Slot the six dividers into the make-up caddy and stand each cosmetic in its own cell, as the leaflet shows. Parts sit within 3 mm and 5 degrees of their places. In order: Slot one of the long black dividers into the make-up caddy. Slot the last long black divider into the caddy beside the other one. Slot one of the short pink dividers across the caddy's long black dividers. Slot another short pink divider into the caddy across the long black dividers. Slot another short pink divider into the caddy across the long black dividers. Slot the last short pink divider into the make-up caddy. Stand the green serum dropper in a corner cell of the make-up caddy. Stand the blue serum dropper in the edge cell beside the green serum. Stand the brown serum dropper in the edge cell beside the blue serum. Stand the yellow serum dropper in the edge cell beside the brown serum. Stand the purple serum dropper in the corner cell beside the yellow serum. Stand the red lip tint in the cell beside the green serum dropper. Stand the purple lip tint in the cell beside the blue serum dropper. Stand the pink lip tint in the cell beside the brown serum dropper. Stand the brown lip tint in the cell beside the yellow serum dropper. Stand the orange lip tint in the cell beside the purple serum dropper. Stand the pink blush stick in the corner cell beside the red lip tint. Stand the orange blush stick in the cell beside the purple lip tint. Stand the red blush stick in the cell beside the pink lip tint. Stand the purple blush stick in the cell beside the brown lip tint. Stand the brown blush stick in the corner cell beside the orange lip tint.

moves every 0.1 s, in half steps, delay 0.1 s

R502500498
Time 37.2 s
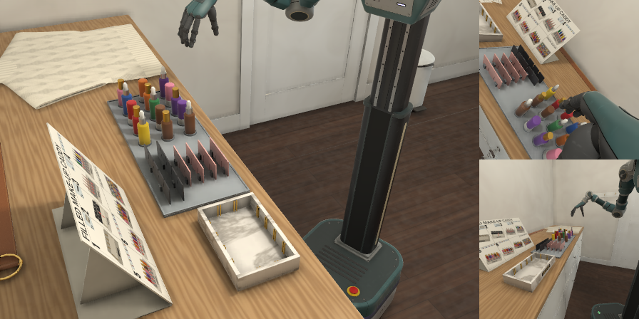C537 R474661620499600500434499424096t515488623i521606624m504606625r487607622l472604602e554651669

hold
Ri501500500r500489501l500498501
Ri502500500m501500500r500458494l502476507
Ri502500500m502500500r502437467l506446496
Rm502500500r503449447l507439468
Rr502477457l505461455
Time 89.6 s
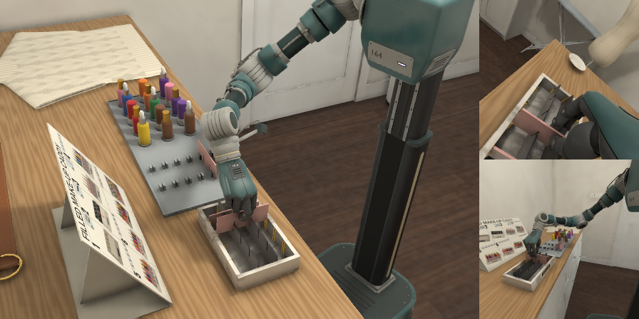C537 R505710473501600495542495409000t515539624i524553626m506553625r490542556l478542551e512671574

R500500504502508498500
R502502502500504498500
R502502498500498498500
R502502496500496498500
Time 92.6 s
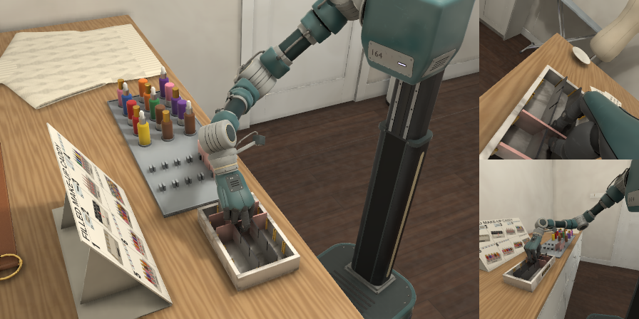C537 R504718473503600497540496408005t515535624i523554627m507557625r490542556l478542551e514673573

Rt500498500i501510499r500497505l501498506
Ri500501499r500499505l500499504
Rr500500504l500500503
Rr500501503l500500502
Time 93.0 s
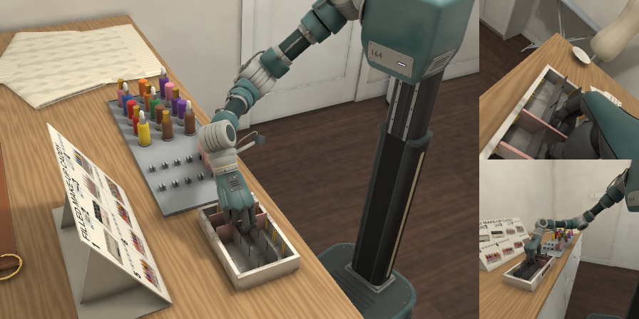C537 R504718473503600497540496408015t515532624i524564626m507561625r490540563l478540557e514673573

Rr500500502
Ri500499500r500500502l500500501
Rl500500501
Rr500500501
hold
R502498500
Rl501499501
hold
R502498500
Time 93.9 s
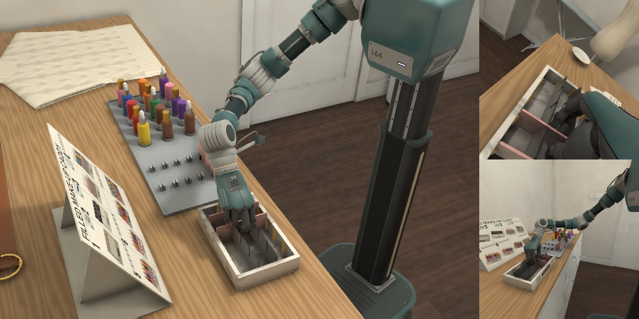C537 R504718473503600497540496408014t515532624i524561625m507561625r490540566l479539560e514673573

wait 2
R502468500
R500440504500504500500
R492434528500518502500
R483452558502534500500
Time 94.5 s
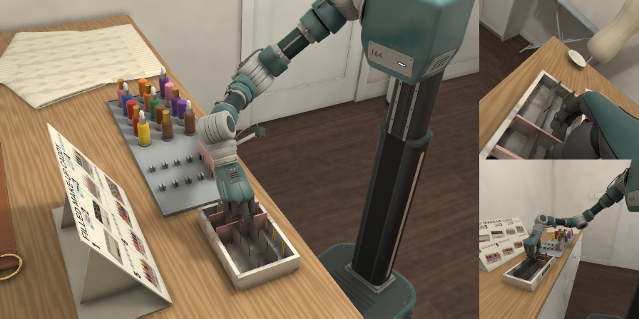C537 R503709475503600497536496407014t515532624i524561625m507561625r490540566l479539560e512671576

R477472574502540500500
R477486574502542500500
R479498566502540500500
R481500562502540500500
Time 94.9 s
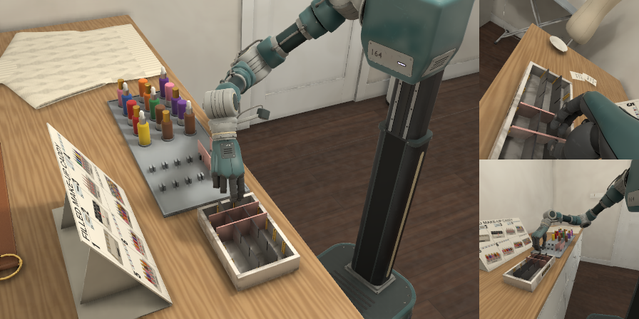C537 R498706490502600497508497400014t515532624i524561625m507561625r490540566l479539560e512671593

R481500560502540500500
R481500560502542500500
R481500558502542500500
R481500558502542502500
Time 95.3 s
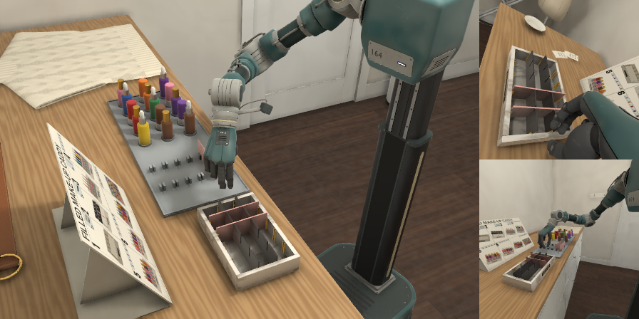C537 R494706502502600498479498402014t515532624i524561625m507561625r490540566l479539560e515670605

R483498556502540502500
R483498556502540500500
R483500556502540500500
R481500558502542500500
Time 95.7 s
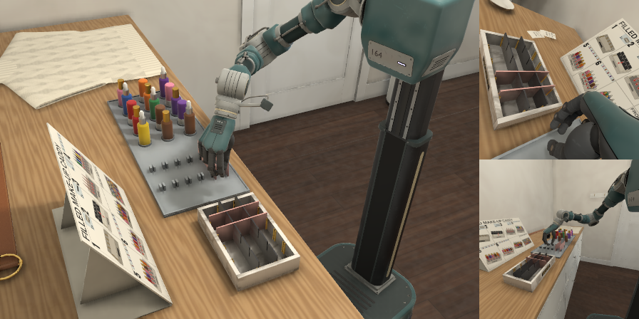C537 R490706513501600498452499412014t515532624i524561625m507561625r490540566l479539560e519669615

R481500558502542500500
R481498560502540500500
R481500562502540502500
R479500564502540502500
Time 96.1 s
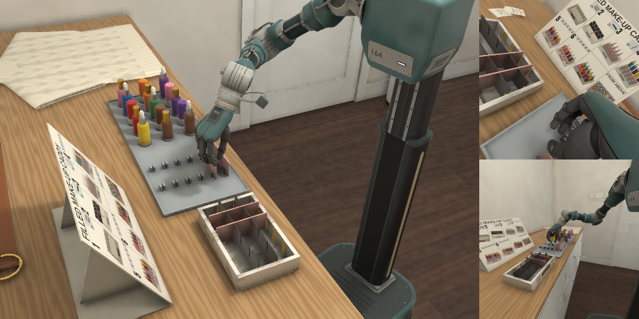C537 R486705526501600498429499429014t515532624i524561625m507561625r490540566l479539560e523667623

R479500568502542500500
R477504570502540500500
R479516566502536500500
R483526554504530500500
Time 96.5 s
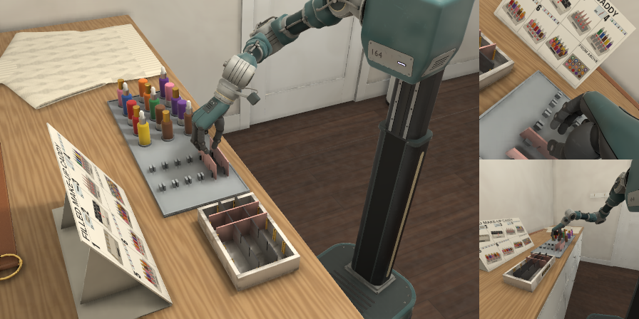C537 R481707539501600499413500451014t515532624i524561625m507561625r490540566l479539560e528665631

R491522532502518500500
hold
hold
R504498500
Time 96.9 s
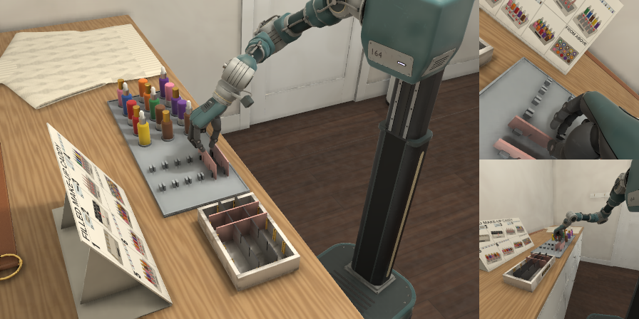C537 R479710543501600499409500459014t515532624i524561625m507561625r490540566l479539560e529665632

hold
hold
R502512498
R504526498
R504534500
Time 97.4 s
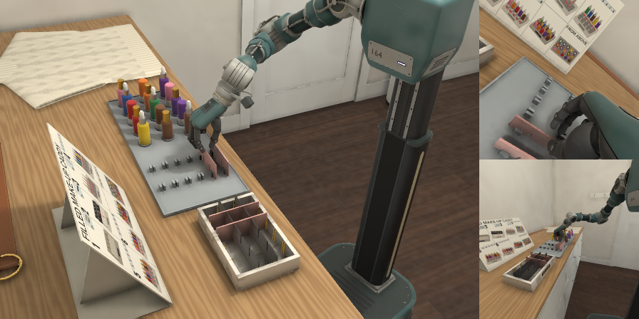C537 R480712543501600500409501458014t515532624i524561625m507561625r490540566l479539560e530666632

R504532500500502502500t500503500i500497500m500498500
R502522500t500505500i500495500m500496500
R502512500t500505500i500495500m500496500
R502504500t500505500i500494500m500495500
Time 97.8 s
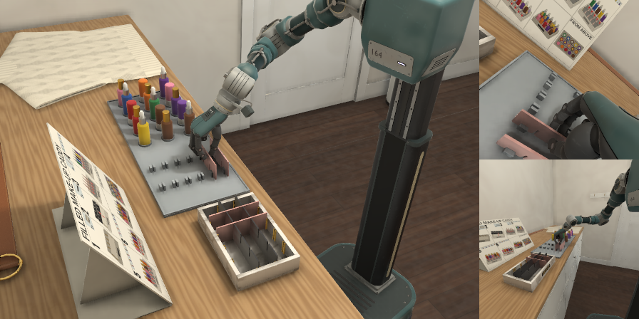C537 R479717544500600500409500459006t515536624i524557626m507558625r490540566l479539560e532668632

Rt500505500i500495500m500495500
Rt500505500i500495500m500495500
Rt500500499i500499499m500495500
Rt500505498i499496498m499499499l500500499
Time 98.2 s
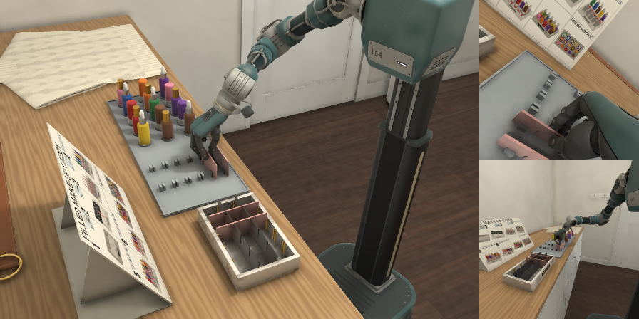C537 R479717544500600500409500459000t515538625i524553626m507554626r490540566l479539560e532668632

R504486500t501510496i498495498m499498498r500500497l500500498
R504462500t501513496m499497497l501500497
R504432496500496500500t501511496r500500497
R504408488500490500500t501510497i499494498r500500497l501501497e464458505
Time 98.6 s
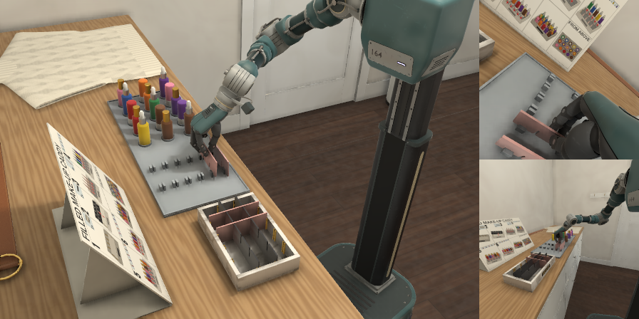C537 R480711544500600500409500458000t515540624i523553626m506554625r490540563l479539557e530666632

R513410468500480502500r500500497
R523434440502470502500t501508498r500500497l500500498
R533466423502462502500t501509497i499495498r500500497l500500498
R535482417500460502500l500500498
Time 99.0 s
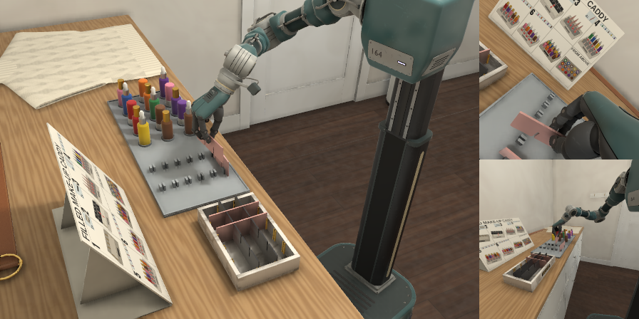C537 R483697533499600501418499442000t515540624i524553626m506554625r490540560l479539554e523664627

R533494423500460502500r500501497l500501498
R531498426500460502500
R531498430500458502500
R531498432500458502500r499501499l500501499
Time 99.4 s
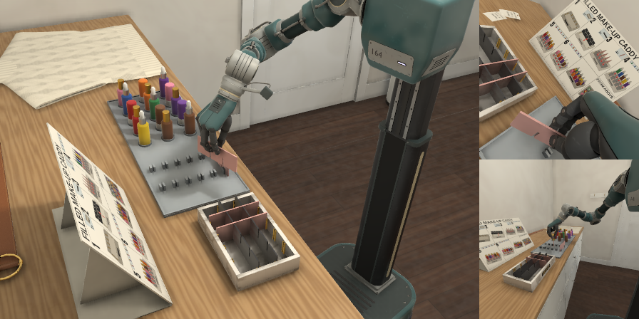C537 R489697518497600501438499421000t515540624i524553626m506554625r490541557l479540552e519667617

R529498434500460502500
R527500436500460502500
R527498436500460502500t501508497r500501499l500501499
R529498436500460502500
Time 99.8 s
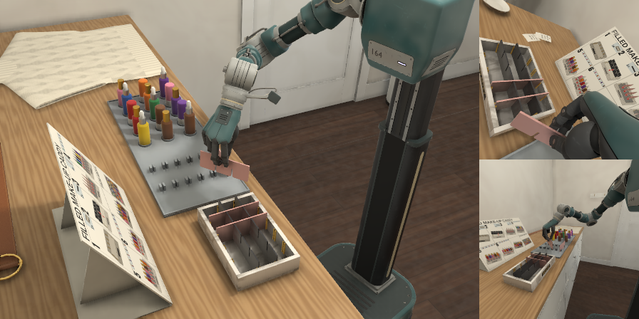C537 R494697505496600500463499407000t515540624i524553626m506554625r490542557l478541551e515669607

R529498436500460502500
R529498436500460502500
R529498434500460502500
R529498432500460504500
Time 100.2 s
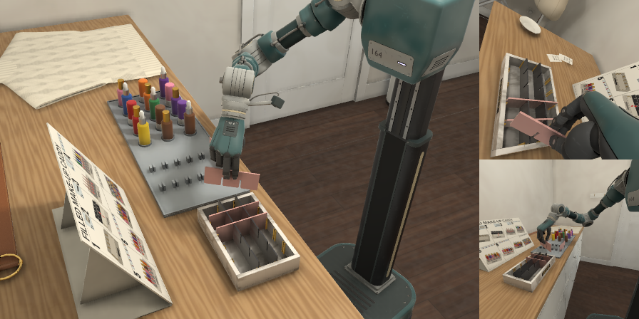C537 R499697492494600499490499400000t515539624i524553626m506554625r490542556l478542551e512670595

R529498430500460504500
R531498428500460502500
R533500425500460502500
R535500421500460502500
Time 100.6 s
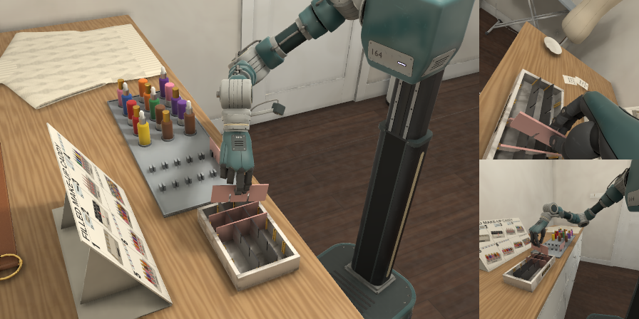C537 R504697477493600498518499402000t515539624i524553626m506554625r490542556l478542551e510669580

R535508423500462502500
R529522432500468502500
R521526456500478502500
R512514480
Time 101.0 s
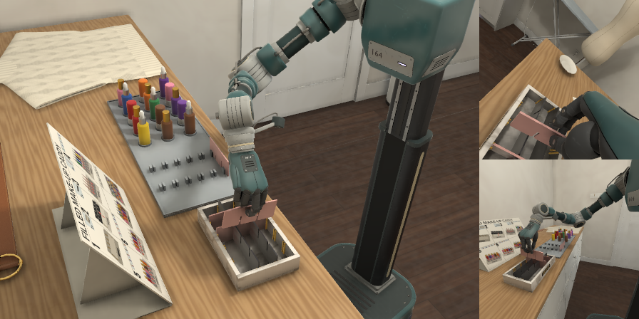C537 R510701464492600497540500408000t515539624i524553626m506554625r490542556l478542551e511668565

R504500496498498500500
R502498502
hold
hold
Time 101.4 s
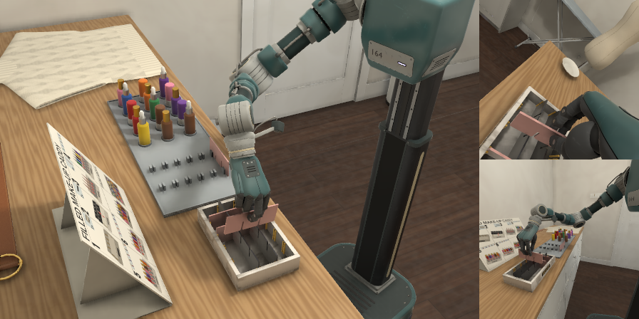C537 R510701463492600496541499409000t515539624i524553626m506554625r490542556l478542551e511668565

hold
R502508498496506494500
R500518500490512490500
R500524500492508490500
R502522502496498496500
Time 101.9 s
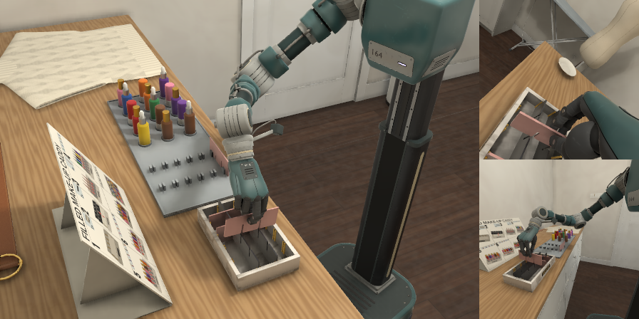C537 R510704463497600492536493407000t515539624i524553626m506554625r490542556l478542551e513670567

R504518498500494500500
R504516498500494500500
R502510500500500500500
R502506500500506500500
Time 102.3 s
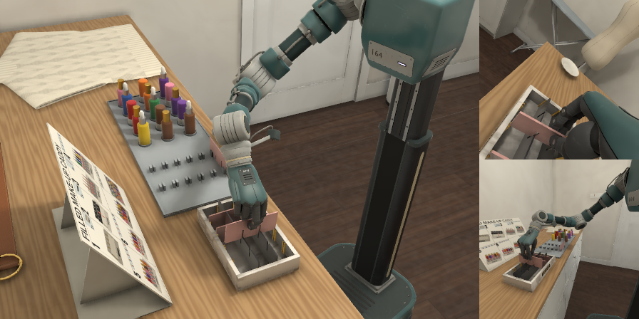C537 R510707463498600492539493408000t515539624i524553626m506554625r490542556l478542551e513671567

R504502500500512502500
R504502500500516500500
R504502500500508500500
R502502500500498500500
